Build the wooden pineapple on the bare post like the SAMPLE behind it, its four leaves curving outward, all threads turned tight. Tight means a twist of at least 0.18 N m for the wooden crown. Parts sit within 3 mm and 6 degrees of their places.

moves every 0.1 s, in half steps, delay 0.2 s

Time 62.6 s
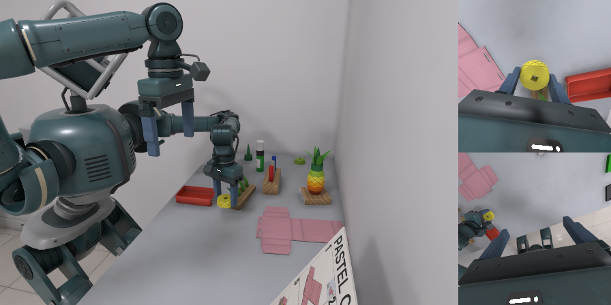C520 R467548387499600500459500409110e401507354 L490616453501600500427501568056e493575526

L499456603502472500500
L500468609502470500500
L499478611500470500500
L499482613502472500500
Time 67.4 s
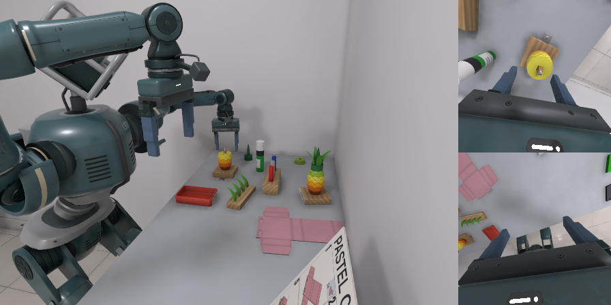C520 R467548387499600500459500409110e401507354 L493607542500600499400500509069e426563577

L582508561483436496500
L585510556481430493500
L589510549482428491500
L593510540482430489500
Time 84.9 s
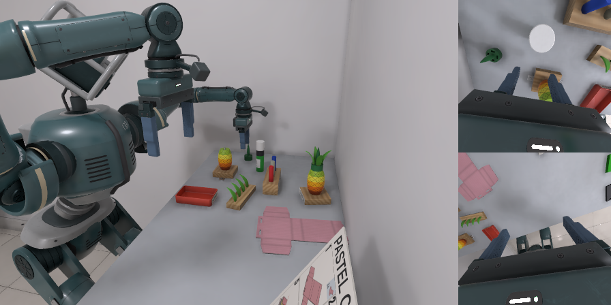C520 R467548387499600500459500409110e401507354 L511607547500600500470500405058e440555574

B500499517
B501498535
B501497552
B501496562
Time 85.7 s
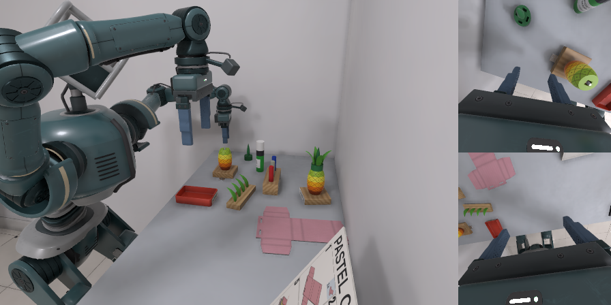C520 R479548403499600500479500402110e419507356 L488606569501600500490500400058e416555580

B500499519
hold
hold
hold
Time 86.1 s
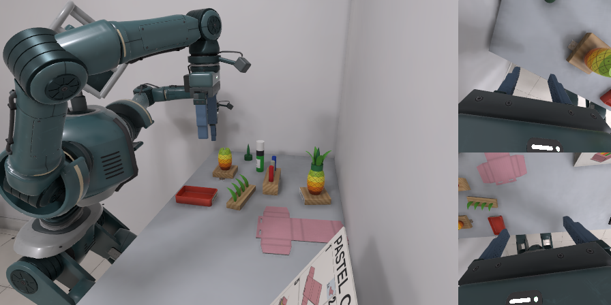C520 R483548411499600500488500401110e430507360 L476606577501600500500500400058e401555582

hold
hold
L504490500
L512482500
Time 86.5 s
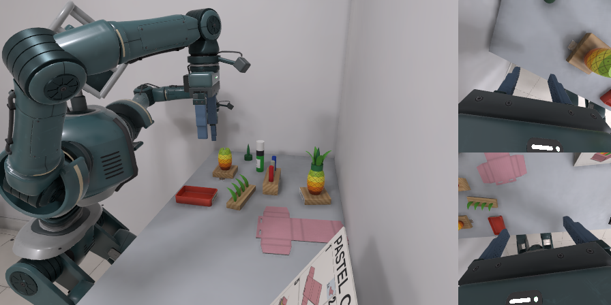C520 R483548411499600500488500401110e430507360 L477606577500600500499500400058e401555582

L535480500500498500500
L560486501500492500500
L585498503500484500500
L599508502500476500500
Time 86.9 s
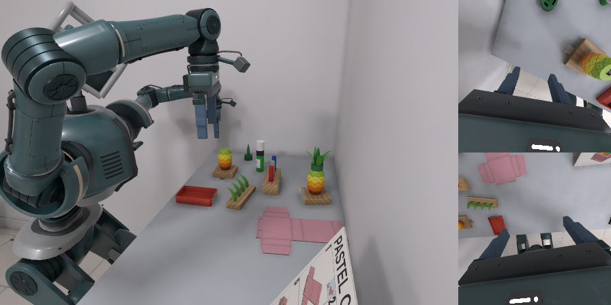C520 R483548411499600500488500401110e430507360 L482603577500600500500500400058e405557582

L604516502500470500500
L599522502500470500500
L589528500500480500500
L572530501501490498500
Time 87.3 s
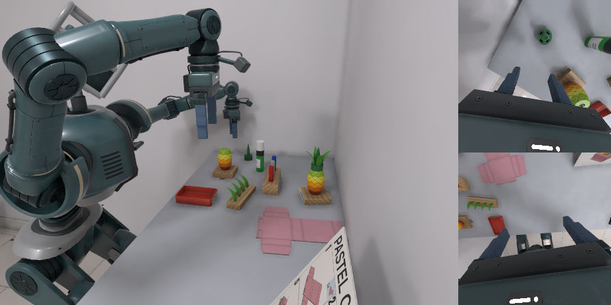C520 R483548411499600500488500401110e430507360 L502605578500600499518500402058e427570580

L546528502
L522522502503498499500
L508512502
hold
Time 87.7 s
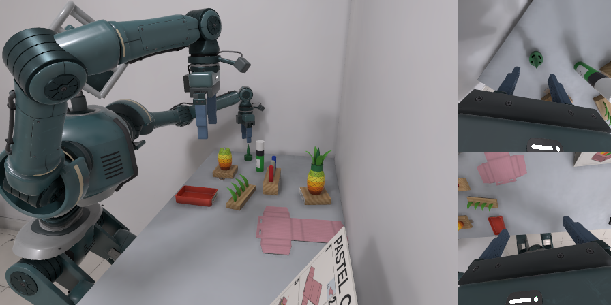C520 R483548411499600500488500401110e430507360 L515611577500600500525500403058e442576573

hold
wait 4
L500508500
L501520498
L503538499e491502504
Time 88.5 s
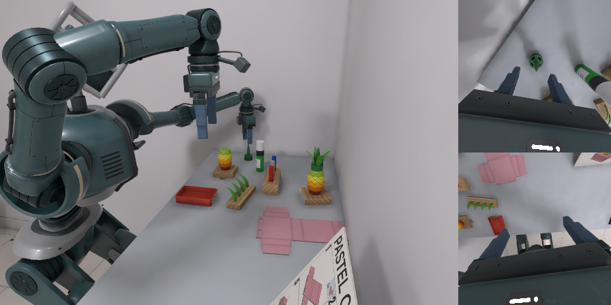C520 R483548411499600500488500401110e430507360 L516612578500600500526500403058e443577572

L503552499498500499500e491508504
L503558499e492514502
L502560497
L501552498
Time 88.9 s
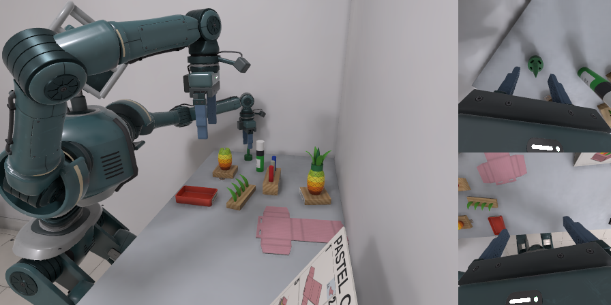C520 R483548411499600500488500401110e430507360 L516619578500600500526500403058e442578573

L500544500
L500532500
L500522500
L500510500
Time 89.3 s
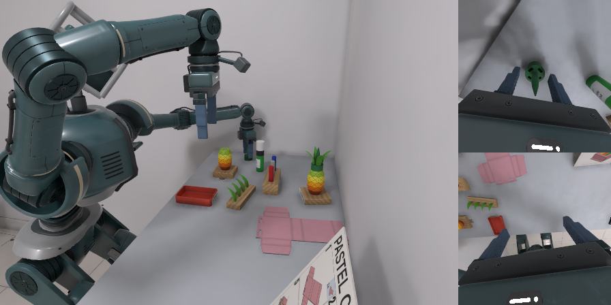C520 R483548411499600500488500401110e430507360 L516630577500600500526499403058e441581573

hold
L500500500
L500500500500502500475
hold
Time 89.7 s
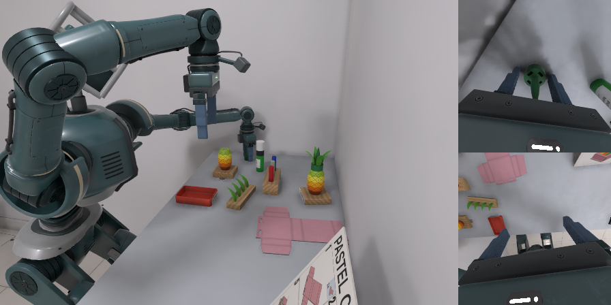C520 R483548411499600500488500401110e430507360 L516633577500600499526499403058e441582572

L500500500500500500500
hold
hold
hold
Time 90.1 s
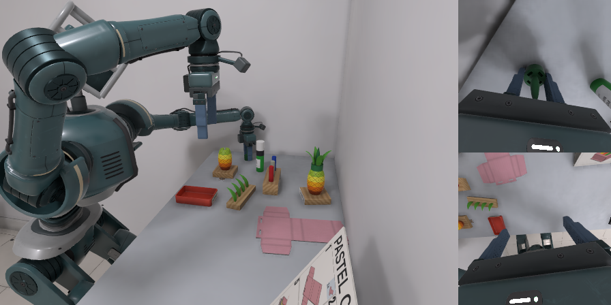C520 R483548411499600500488500401110e430507360 L516633577500600499525499403039e441582572

L500500500500500500492
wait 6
L500488500
L499474497
L495448492500494500500
L490430485500484500500
L484428476500462500500
